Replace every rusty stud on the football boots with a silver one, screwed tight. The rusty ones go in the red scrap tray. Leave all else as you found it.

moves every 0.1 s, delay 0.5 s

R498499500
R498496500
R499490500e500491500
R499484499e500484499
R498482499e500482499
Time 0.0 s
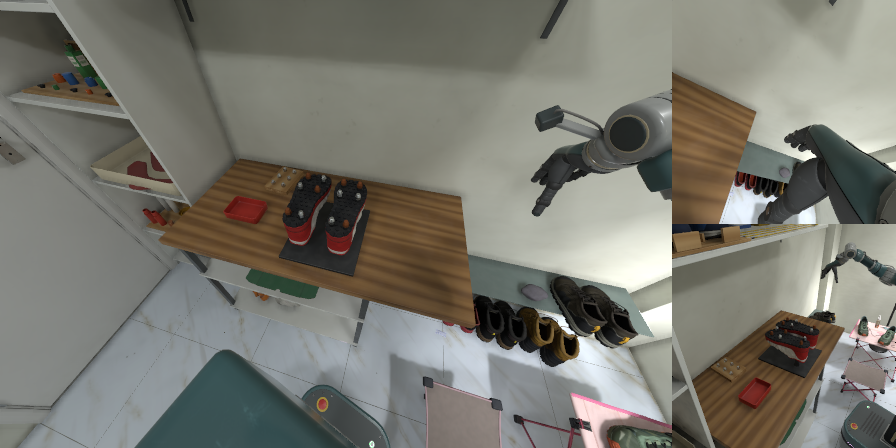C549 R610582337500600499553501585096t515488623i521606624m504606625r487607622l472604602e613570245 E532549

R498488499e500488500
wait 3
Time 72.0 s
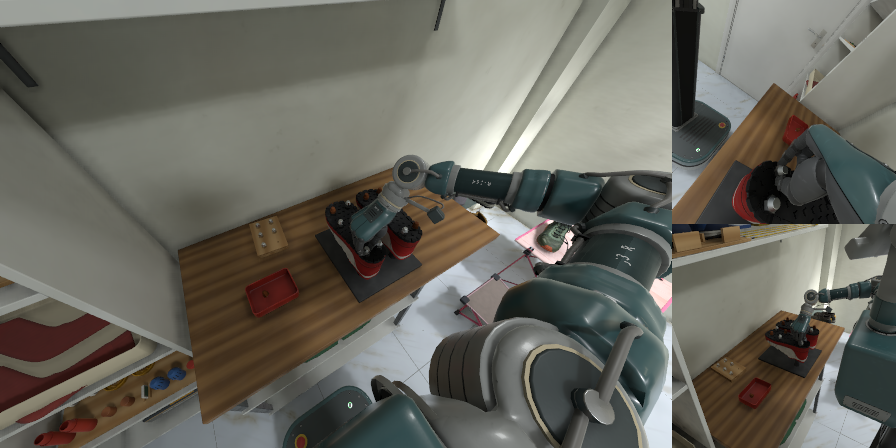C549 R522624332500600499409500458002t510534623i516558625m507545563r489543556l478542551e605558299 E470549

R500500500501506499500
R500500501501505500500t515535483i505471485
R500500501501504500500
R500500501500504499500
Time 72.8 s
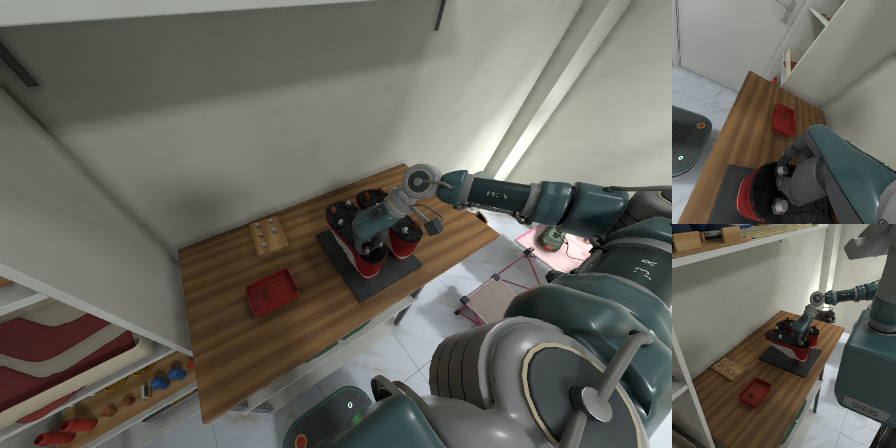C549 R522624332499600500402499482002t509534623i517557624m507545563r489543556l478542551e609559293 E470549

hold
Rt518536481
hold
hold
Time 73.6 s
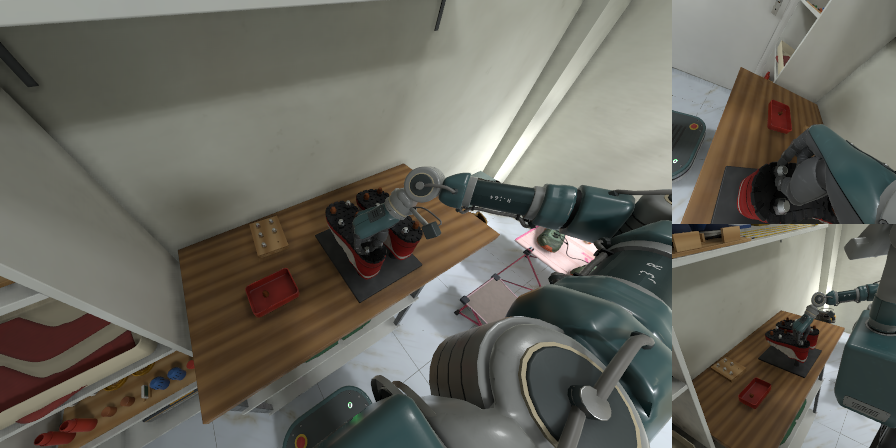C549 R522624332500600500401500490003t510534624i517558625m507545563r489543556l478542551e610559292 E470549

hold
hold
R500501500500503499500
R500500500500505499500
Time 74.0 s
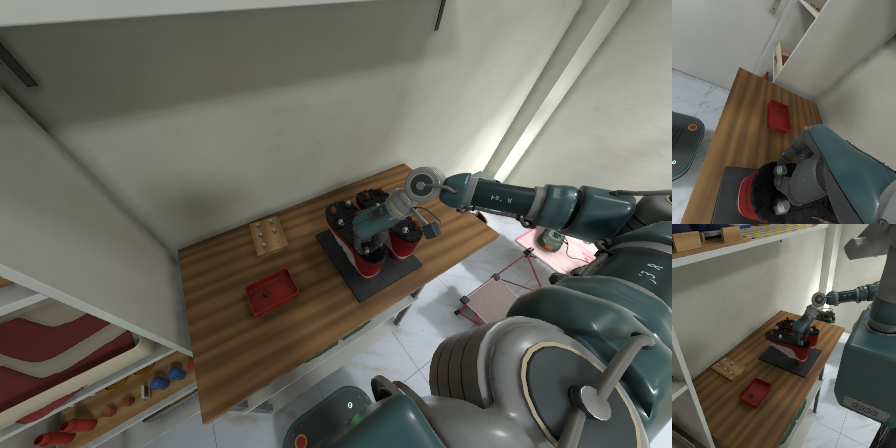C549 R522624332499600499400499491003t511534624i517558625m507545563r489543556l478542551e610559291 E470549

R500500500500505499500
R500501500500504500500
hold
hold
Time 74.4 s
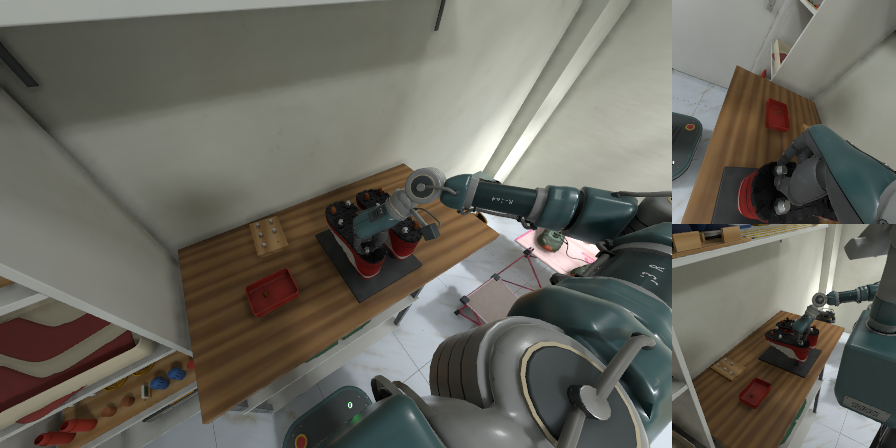C549 R522624332499600500400499493003t512534624i517558625m507545563r489543556l478542551e610559291 E470549

R500500500500496499500t516529488i503476489
R500500500500493499500t506510497i500492497
R500500500501492499500t500499500i500501500
R500498500501494499500t500499500i500501500
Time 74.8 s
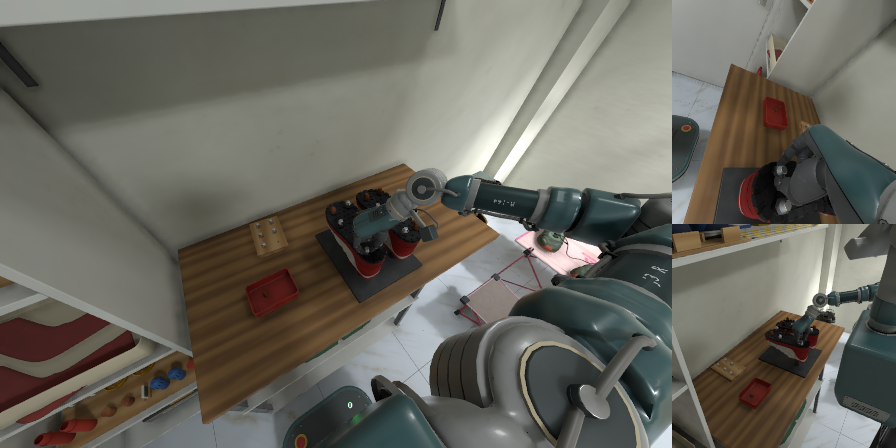C549 R522624332499600499400499499003t511534624i518558625m507545563r489543556l478542551e611559290 E470549

R500489500t500498500i500501500
R500481502500498500500i500501500
R498476513500495500500t501494500i500504500m500499502r500499501l500499501
R496477526500491500500t503490500i499511500m500499506
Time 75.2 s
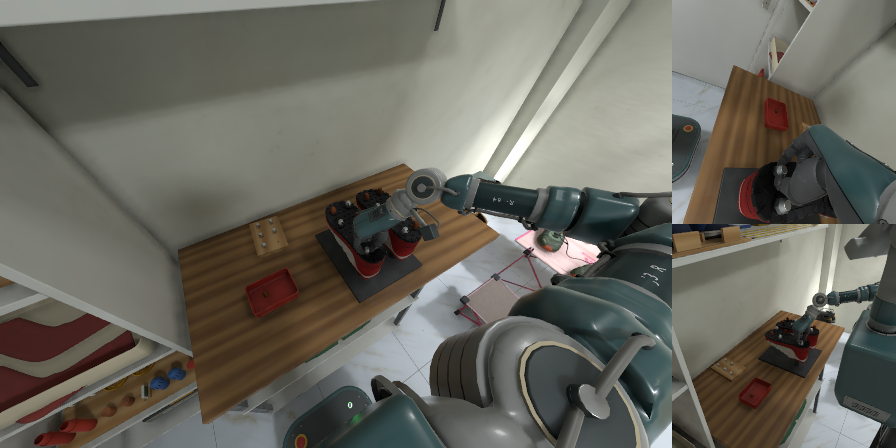C549 R522624332499600499400499495004t511533624i517558625m507545563r489543556l478542551e610559291 E470549

R492485542500486499500i498509500m500498507r500498506l501498505e475490538
R491495552500483500500t502495500m500499507r500499504l501499504
R491502553500482500500t502499500i499502500m500500505r500499506l501498504
R493503546500482500500m500501504r500499505l500500504
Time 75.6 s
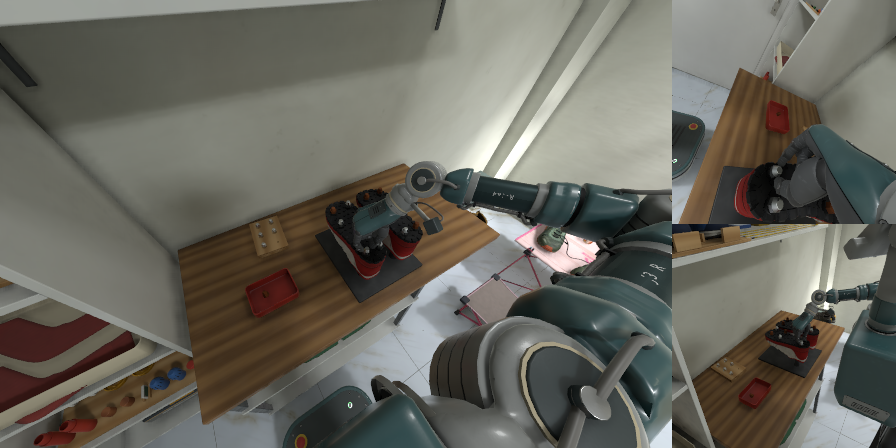C549 R522620332500600500401500489007t511531624i517561625m507545563r489543556l478542551e610559291 E470549

R495505532500484500500e466490530
R496507519501488500500l501500502e475491521
R498505508501493500500r500500501l501500501
R500503500
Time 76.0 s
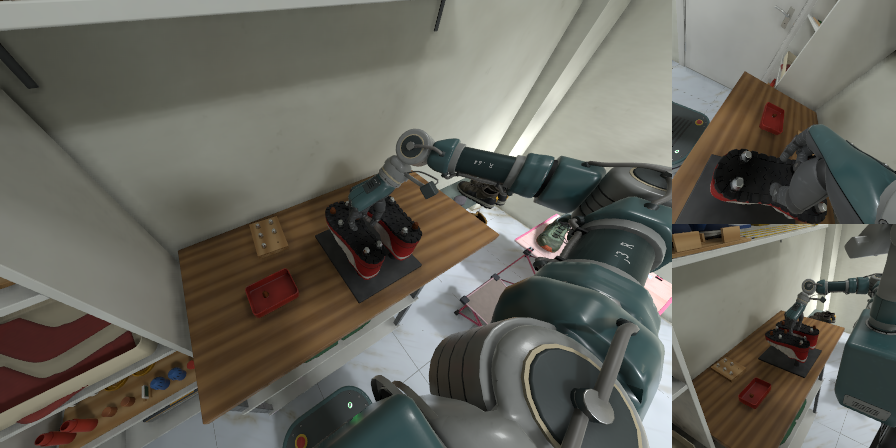C549 R520614348500600500404500472020t514522624i516571625m507543570r490541561l478540555e601556304 E470549

hold
hold
hold
R499507499t500504500i500495500
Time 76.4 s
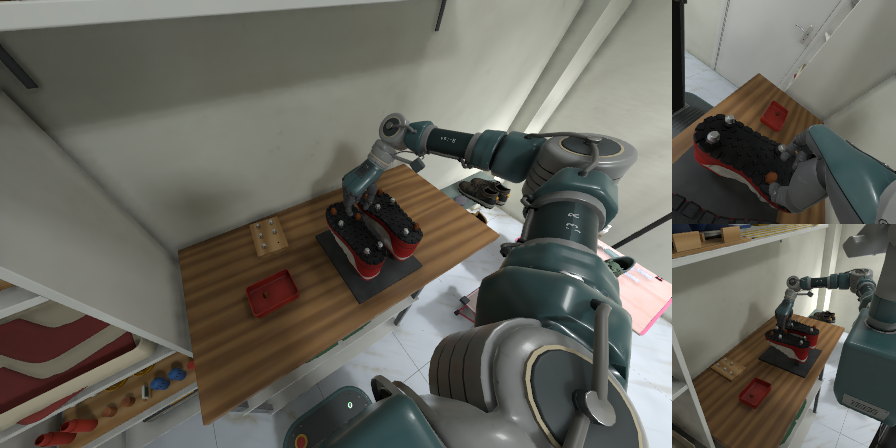C549 R518617362499600499412499452021t515522624i515572625m507544574r490540565l478539559e589553317 E470549

R500514499500501499500
R501516499t500504500i500495500
R501512498t500503500i500495500
R500507498t500503500i500495500
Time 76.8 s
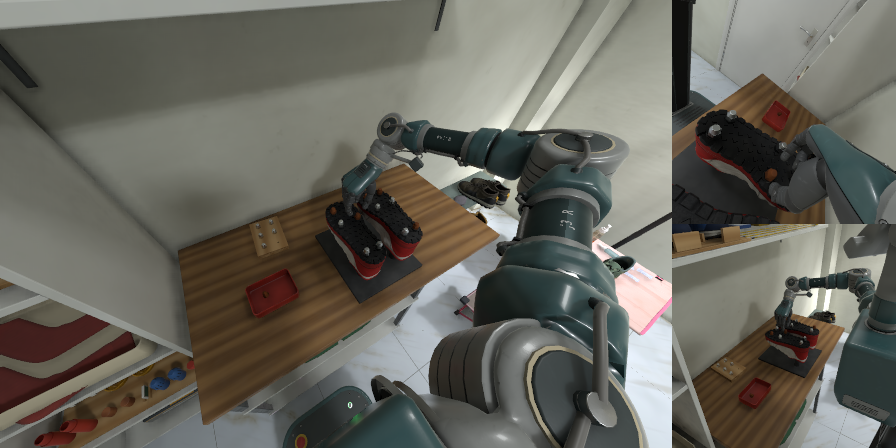C549 R518618363499600499413499450021t515522624i515572625m507544574r490540566l479539559e587553318 E470549

R499503498t500503500i500495500
R499501499t500503500i500495500
Rt500503500i500495500
Rt500503500
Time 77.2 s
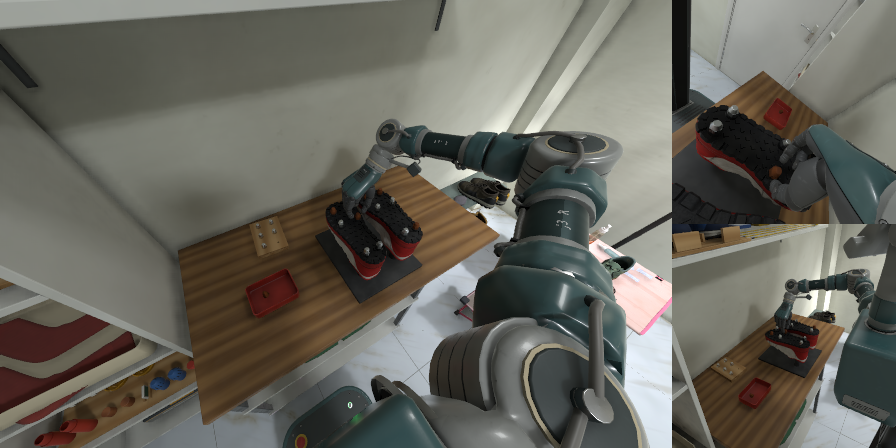C549 R518622363500600499413500451015t515525624i515567625m507544574r490540566l479539559e587554318 E470549

Rt500503500i500500499
Rt500499500i501498499
Rt501510497i503486495m500500499r500500499l500500499
Rt502522492i504474490m500500497r500500497l500500497
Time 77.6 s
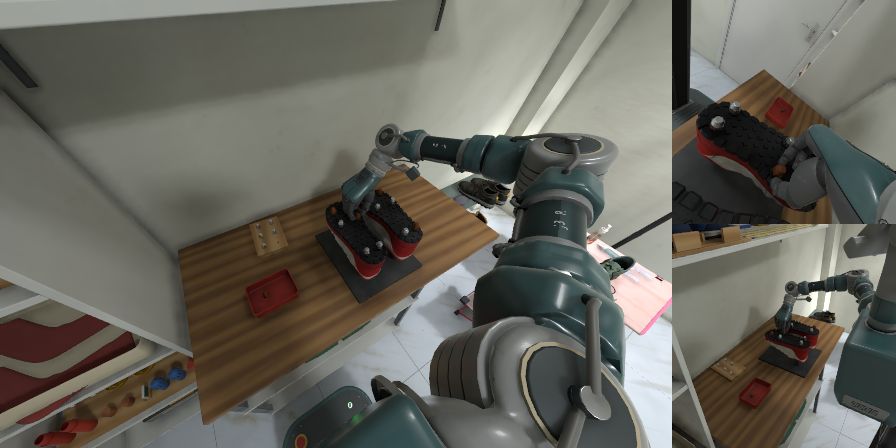C549 R518624363500600499413500451009t515529624i516561626m507544574r490540566l479539559e587554319 E470549

Rt503530487i506467484
Rm500500497r500500497l501501497
R501499498501499500500m500500497r500500497
R500499499501494500500m500500497l501501498
R500499499500487500500t504529487m500500497r500500497l500500498
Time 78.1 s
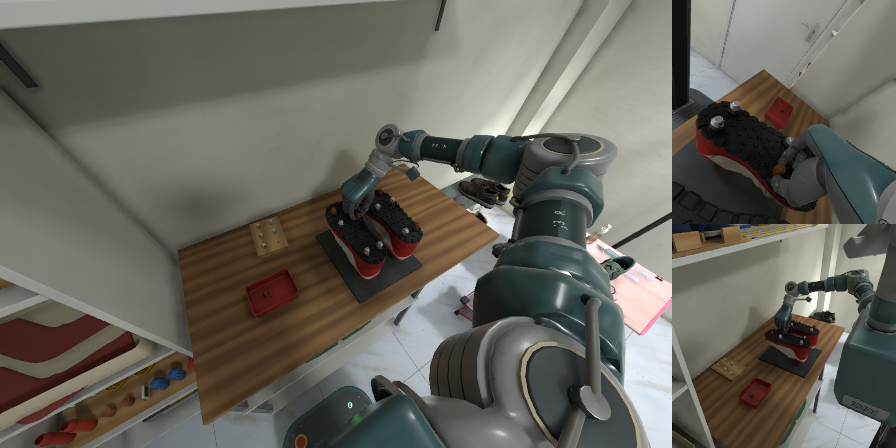C549 R518624363500600499413500451004t516532624i517559625m507544574r490540565l479539559e587554319 E470549

R500499499500480500500
R500499499500476500500m500500497r500501497l500500498
R500499498500473500500
R500499498500471500500t500528488m500500497r500501498l500501498
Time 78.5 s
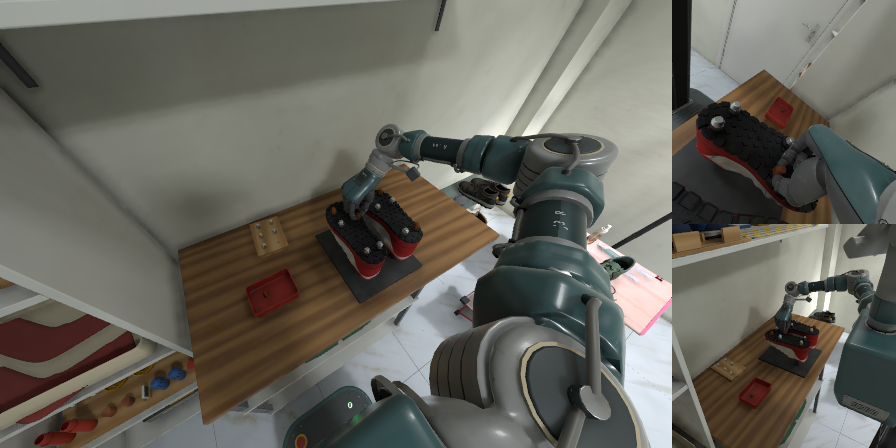C549 R518624363500600500413500450003t515533624i516558625m507544569r490540561l479540555e587554319 E470549

R500499498500467499500e472496514
R501499497500463499500t496528488m500501498r500501499l500501499
R501499497501455499500
R502499497500449500500t493527488i507468483r500501499
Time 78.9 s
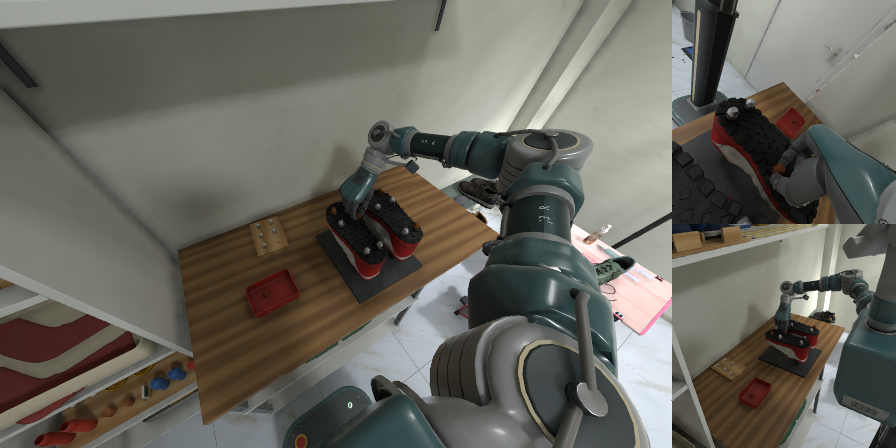C549 R518624363500600500431499428003t519533623i516558626m507544566r490541558l478540553e582555322 E470549

R502499498500445499500
R500499499500445499500
R499499499501445499500e479490506
R499499499501445500500
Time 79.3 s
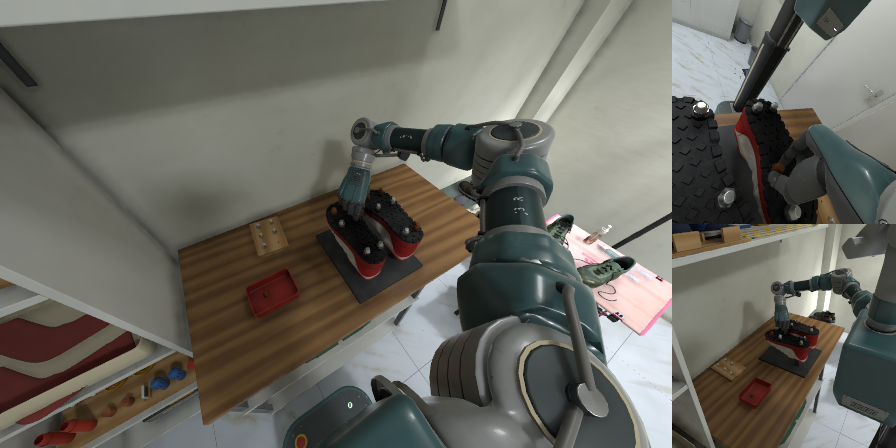C549 R518624363499600500471499404003t523534623i516558626m507545563r490542557l478541551e572554327 E470549

R499498499500445500500
R499499499500445500500
R499499498500445500500t505528489r499501500
R499499498501445500500
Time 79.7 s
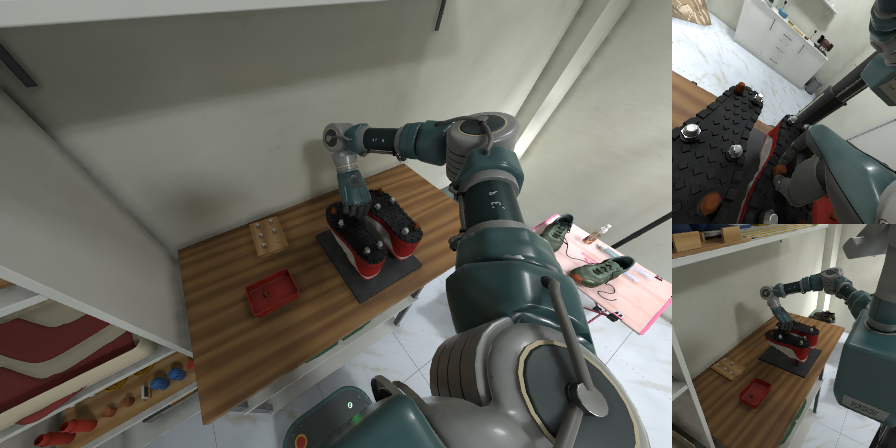C549 R518624362500600500544500410003t513534623i516558626m507545563r490542556l478541551e561553332 E470549

R499499498500445500500e520488492
R499499498500445501500t506529487
R499499498500445501500
R499500498500445501500
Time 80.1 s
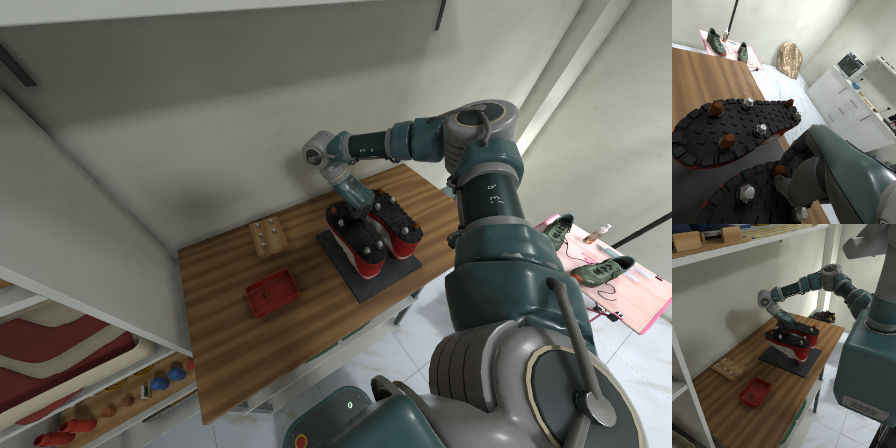C549 R519624362500600500594500466003t512533623i516558626m507545563r490542556l478541551e559549332 E470549

R500500498500445500500e547511477
R499500498500445501500e552519471
R500500498499445501500
R500500498499445501500
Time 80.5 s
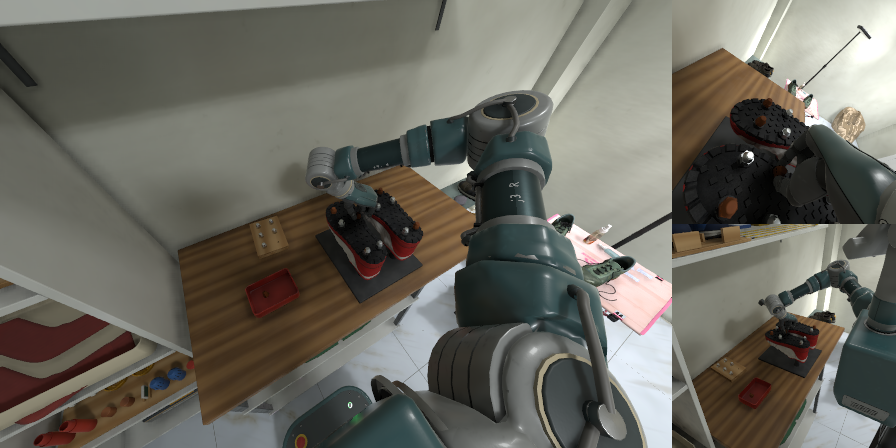C549 R519624363500600500591500541004t512533624i516557625m507545563r489543556l478541551e566545329 E470549

R500500498500446501500
R500500498500450501500
R500500498500465501500
Rt505528488
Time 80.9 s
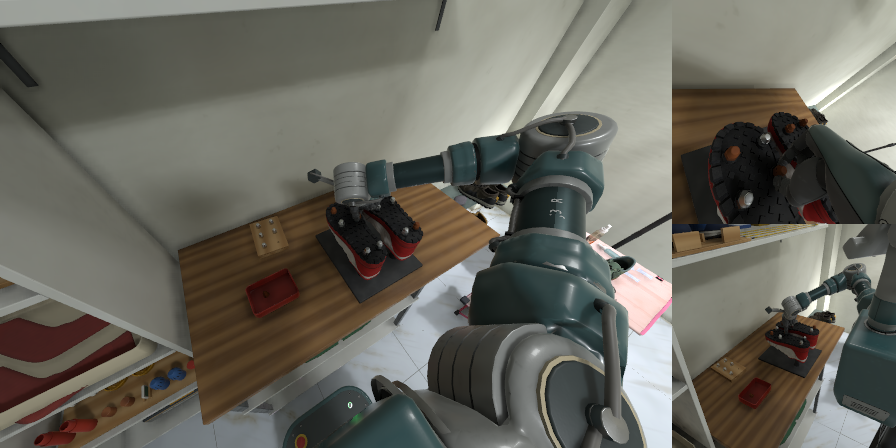C549 R519624363500600500537500593004t513533623i516558625m507545563r489543556l478541551e583548321 E470549

hold
R500500498500500501500
hold
hold
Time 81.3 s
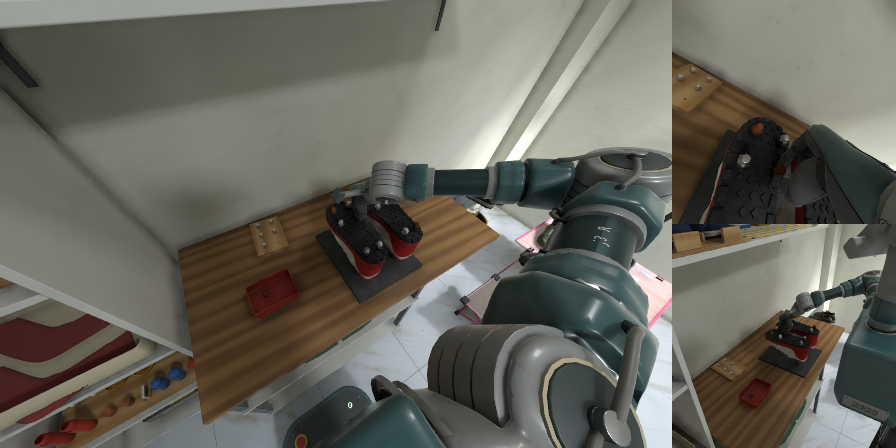C549 R518624363501600500468500595004t514533623i516558625m507545563r489543556l478541551e599554308 E470549

R500500498499501501500t502518494i504480492
R500500498499503501500t500503499i500496499
R500500498500505500500t500499500i498501500
R499500497500510500500t501498500
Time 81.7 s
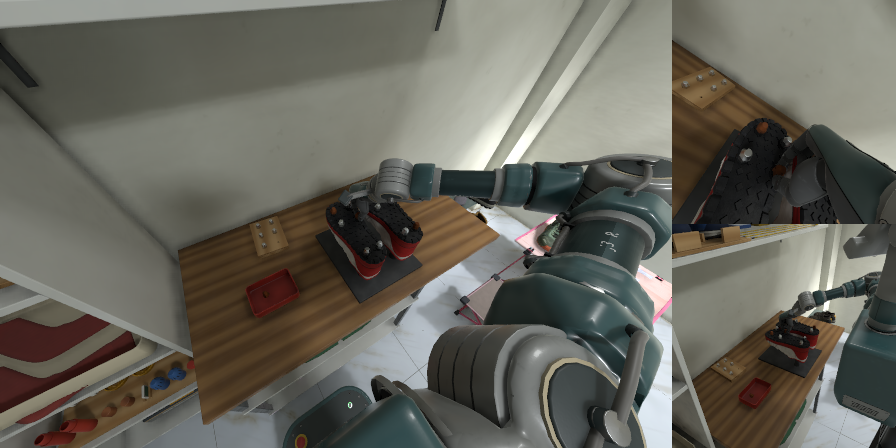C549 R518624363500600501461500592004t515533624i516558625m507545563r489543556l478541551e601555305 E470549

R500501498500526500500t501498500i499501499
R500500498500544500500t500497500i499501499
R499499498500555499500t500494500i499506499m500499503r500499502l500499501
R498498498501557499500t500496500i499507499r501498504l500499503
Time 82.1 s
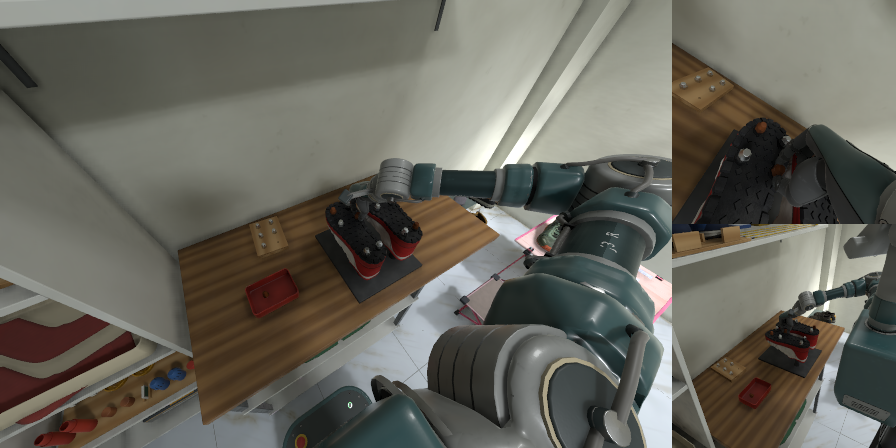C549 R518623363499600500463500593005t514532624i518559626m507545563r489543556l478541551e601555305 E470549

R498498498501557499500t500498501i499505500m499499507r501497504
R498499498500557499500i500501500m499500505r500499505l501499505e453495530
R498499498500558500500m500500504r500500504
R498498499500558499500i500499500m500500502r500500504l500500503
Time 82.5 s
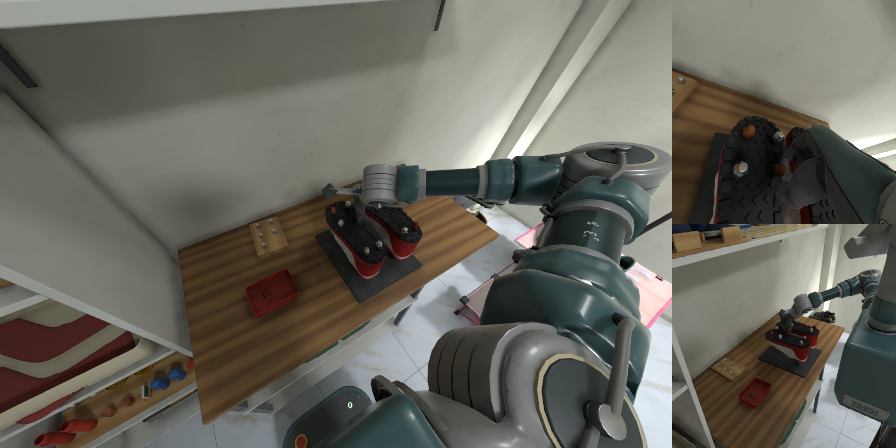C549 R519624363499600500505500600010t515529624i516562625m507545563r489543556l478541551e596553311 E470549

R499498498500557499500m500500502l500500502e462497516
R499499498500557500500m500500502r500500502e467491512
R498498499500557500500m500500502e471490509
R498499499500557500500m500500502l501500501e479496506
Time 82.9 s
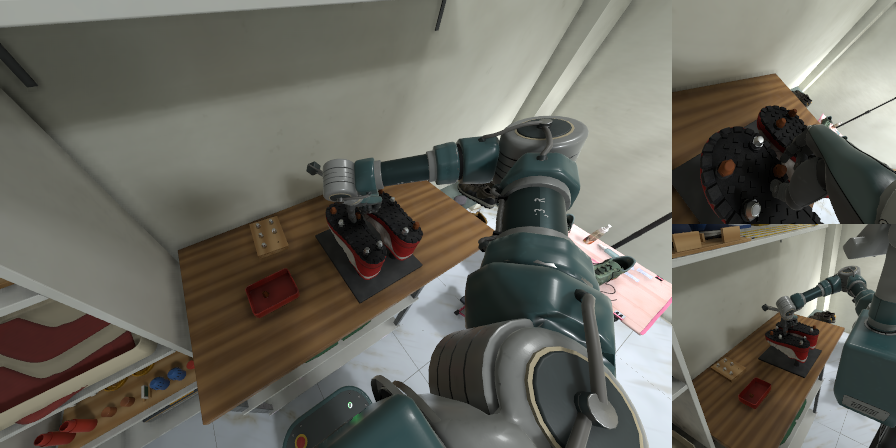C549 R519624362499600500574500567015t515526625i515568625m506544570r490540562l478540556e578551324 E470549

R498498499500557500500m500500502
R500499499500557500500
R500499499500557501500
R500499499500557501500e512509497
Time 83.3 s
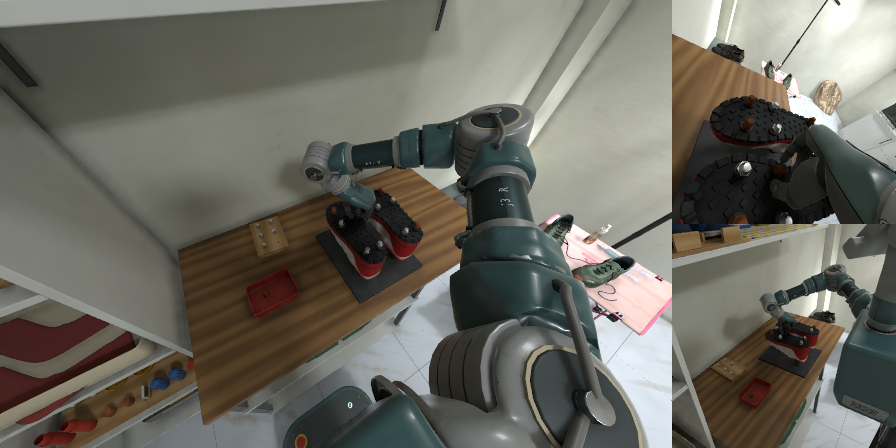C549 R519624362500600501600500493015t515526625i515568625m506543572r490540565l478540559e563550331 E470549

R499499499500556500500
R500500499500556500500
R500500499501556500500
R501500499501557500500
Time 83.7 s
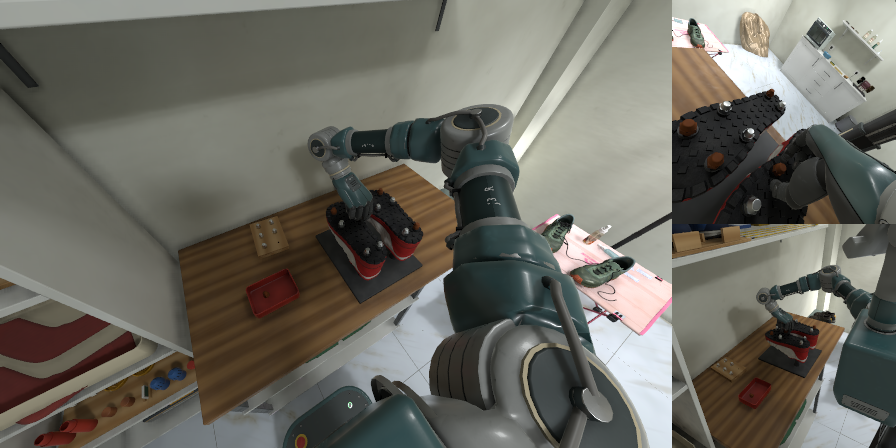C549 R518624362501600500564500424015t515526625i515568625m506543574r490540566l479540559e558550332 E470549

R500499499501557500500
R500499498501557500500
R500499498501557500500
R500500498501557501500
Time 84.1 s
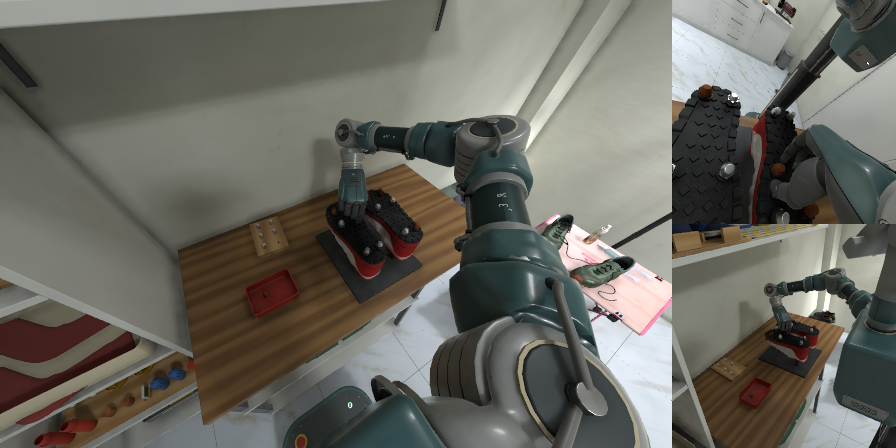C549 R518624363500600499491499400015t515526625i515568625m506543574r490540566l479540559e565553330 E470549

R500500498501556501500
R500500498501552500500
R499499498502535500500
R499499498502515501500
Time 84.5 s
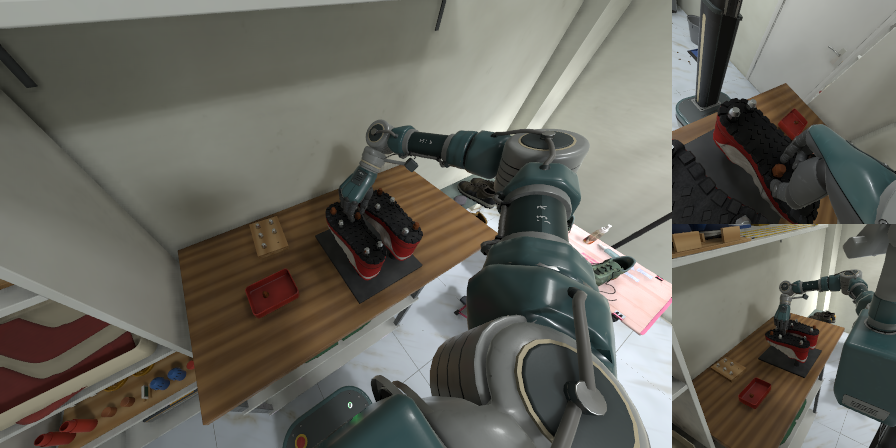C549 R518624363501600499422500437015t515526625i515568625m506543574r490540566l479540559e581555323 E470549

R499499499
hold
hold
R500499498500496500500t500506500i500496500
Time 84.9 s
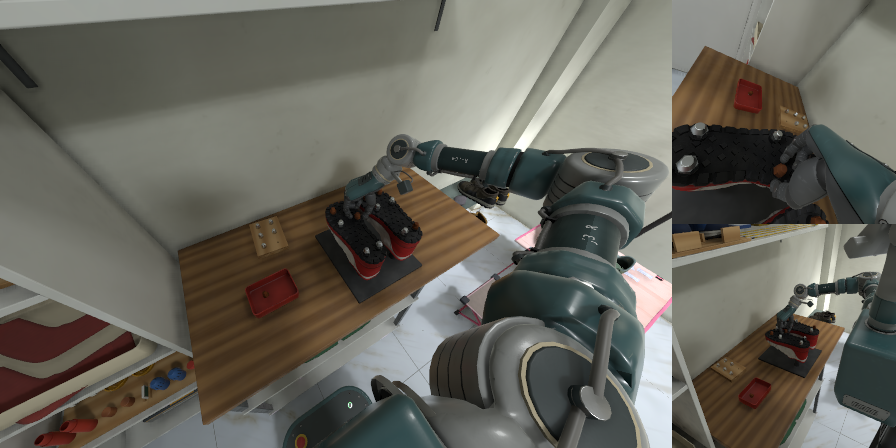C549 R518624363500600499400500506015t515526625i515568625m506543574r490540566l479540559e596556310 E470549

R500499498500492500500
R500499498500492500500t500506500i500495500
R500499498500494499500t500505500i500495500
R500499498500496500500t500500499i500495500
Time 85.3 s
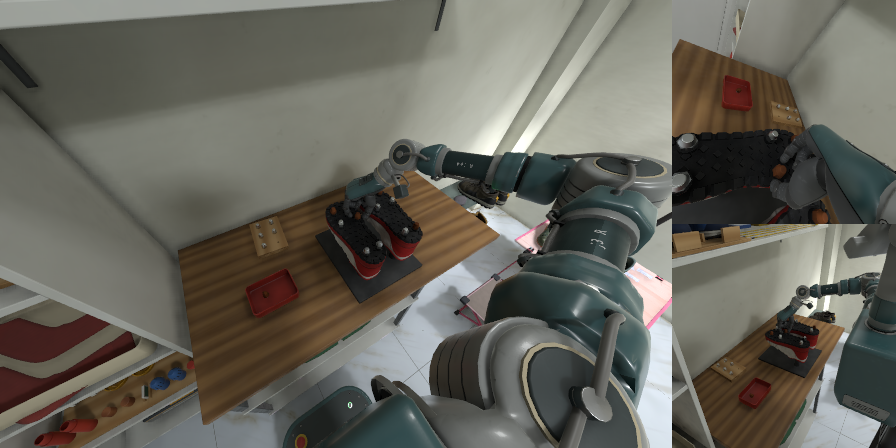C549 R518624363499600500401500512015t515526625i515568625m506543574r490540566l479540559e598556308 E470549

R499499498500497500500i500495500
R499500498500495500500t501506499i501497499
R499499499500491500500t501514497i501492497m500500498r500500498l500500498
R500499499500482500500t502519495i502486495m500500497r500500497e488497511
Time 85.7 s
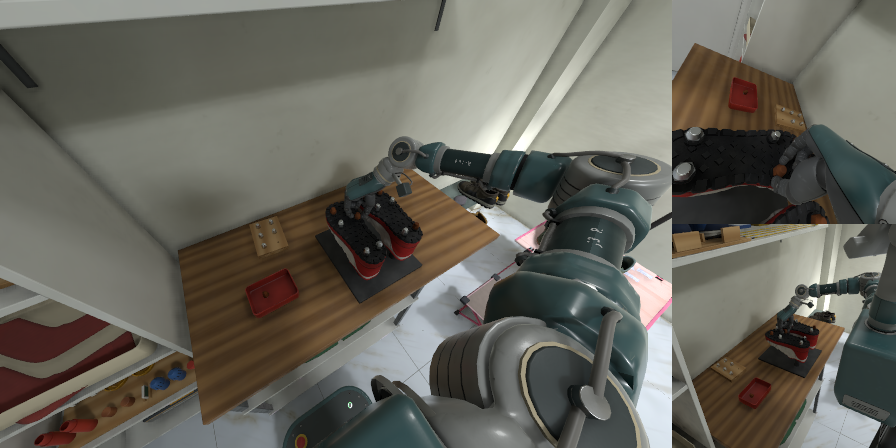C549 R518624363500600500400500504007t515531625i515563625m506543574r490540566l479540559e597556309 E470549

R499499498500473500500t502518494i503485494m500500497l500500497
R498499498500459500500t501517494i503484494m500500497r500500497
R498499498500448500500m500500497r500500497l501501498e461499530
R498499498500441500500m500500497r500500497l501501498
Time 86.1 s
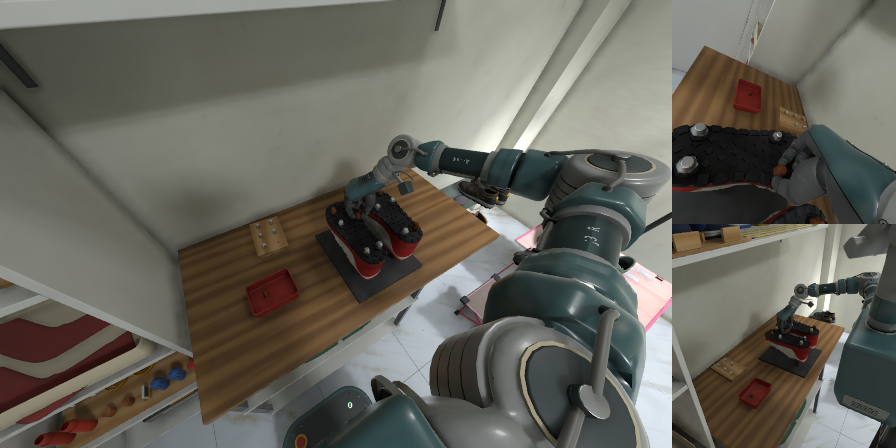C549 R518624363500600500400500497005t515532625i516560626m506543574r490540566l479540559e597556310 E470549

R498498498500440500500m500500497r500500497l500501498
R499498498500440500500
R499498498500440500500m500500497r500501497l500500498e455497521
R499498497500440499500
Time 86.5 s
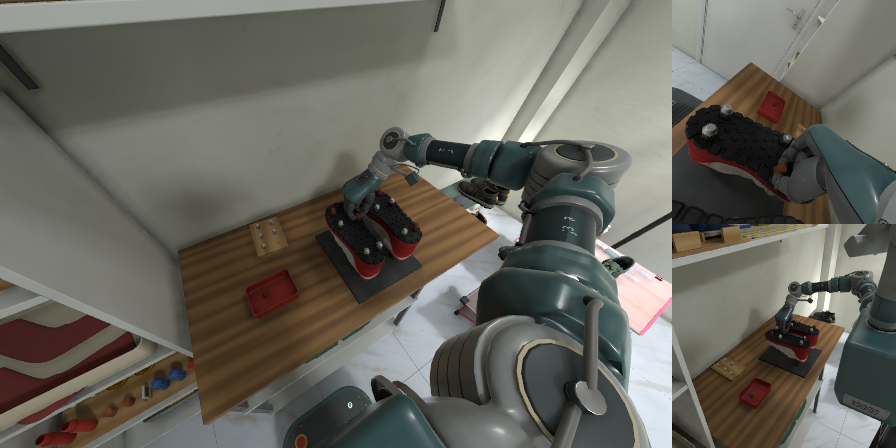C549 R518624363500600500411500454003t515534624i516560625m507544570r490540562l479540556e590556316 E470549

R499498497500440499500m500500497l500501498
R499498498500440499500r499501499
R500498498500440499500e482491505
R500498498501440499500m500501499r499501499
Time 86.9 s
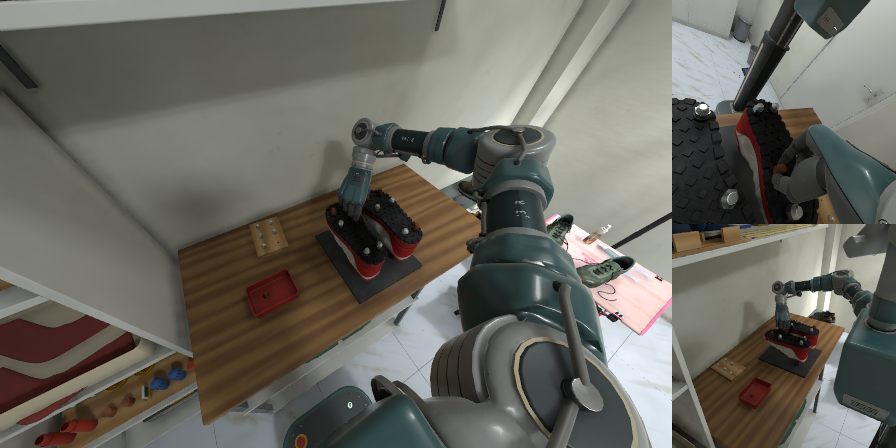C549 R518624363499600500473500404003t516534624i516560625m507544567r490540559l479541554e573555327 E470549

R500498498501440499500
R500498498501440500500
R501499499501440500500e513489495
R501499499501440500500
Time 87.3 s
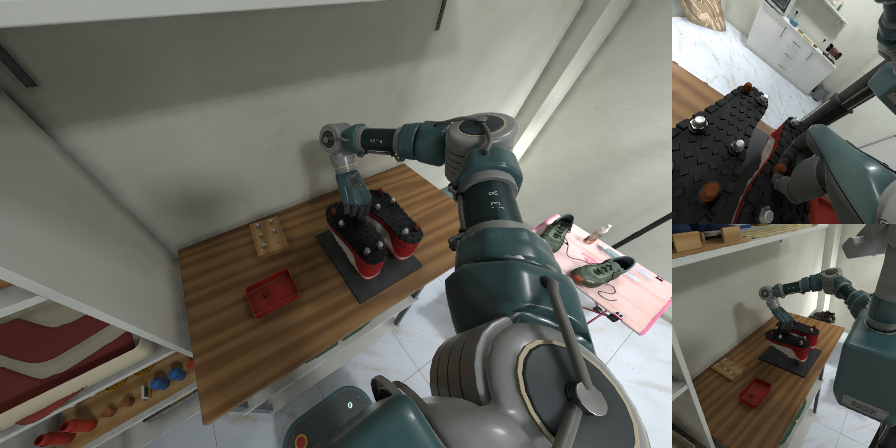C549 R518624362499600499553500415003t516534624i516560625m507544564r490542557l478542551e561553332 E470549

R501499499501440499500
R501499499500440500500
R501499499500440500500
R500499499500440500500
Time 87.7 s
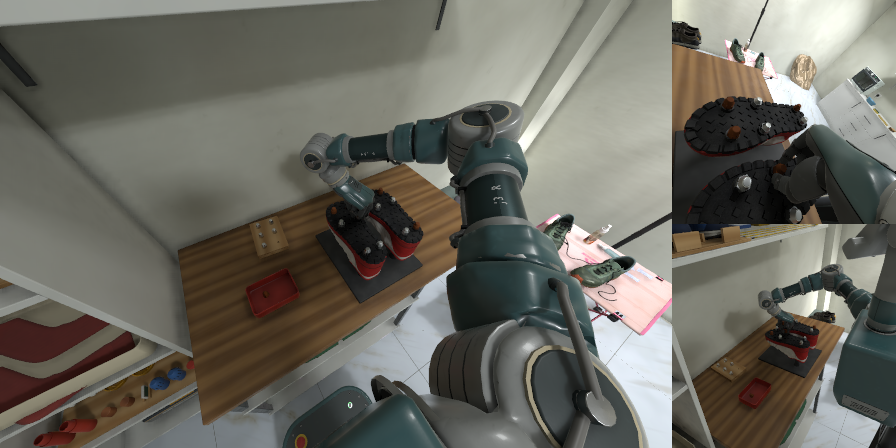C549 R518624362499600500598500482003t516534624i516560625m507545563r490542556l478542551e560549332 E470549

R500499500500440500500
R500500500500440501500e555522461
R500500500500444501500
R501499500501463501500
